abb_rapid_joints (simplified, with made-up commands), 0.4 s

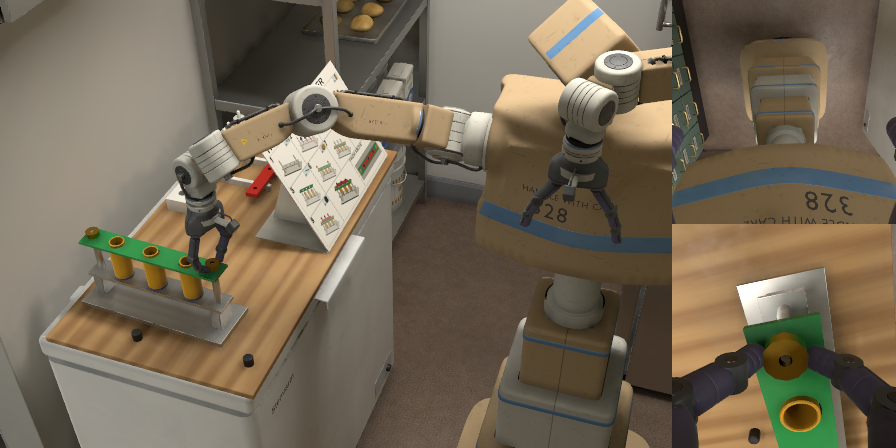R joints -45 127 1 47 -67 52 92, 312 -698 199, 0 0 -100, 95 -30 0, 23, tips 0 -19 146, 0 20 146. L joints 167 -13 -126 77 -28 83 -63, 284 -10 434, 0 0 -100, 0 -100 0, 126, tips 0 75 146, 0 -74 147. Torso joints 541. Base. Camera 1487 87 1390, -72 -31 -63, -36 93 -5
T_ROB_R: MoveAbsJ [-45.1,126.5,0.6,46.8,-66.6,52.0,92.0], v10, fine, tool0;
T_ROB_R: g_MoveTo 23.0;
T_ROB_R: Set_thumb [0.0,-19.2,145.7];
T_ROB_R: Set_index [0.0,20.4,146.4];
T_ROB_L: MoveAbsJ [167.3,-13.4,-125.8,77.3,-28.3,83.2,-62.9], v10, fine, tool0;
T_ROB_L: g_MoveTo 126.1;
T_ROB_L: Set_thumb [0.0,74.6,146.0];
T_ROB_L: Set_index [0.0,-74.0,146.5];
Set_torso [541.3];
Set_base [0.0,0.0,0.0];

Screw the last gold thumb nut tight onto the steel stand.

T_ROB_R: MoveAbsJ [-46.5,126.5,1.9,45.0,-68.2,52.3,108.9], v20, fine, tool0;
T_ROB_R: g_MoveTo 8.2;
T_ROB_R: Set_thumb [0.0,-4.4,139.8];
T_ROB_R: Set_index [0.0,-1.2,137.7];
T_ROB_L: MoveAbsJ [167.4,-13.5,-125.8,77.2,-28.3,83.3,-62.9], v10, fine, tool0;
Set_base [-0.1,0.2,0.0];
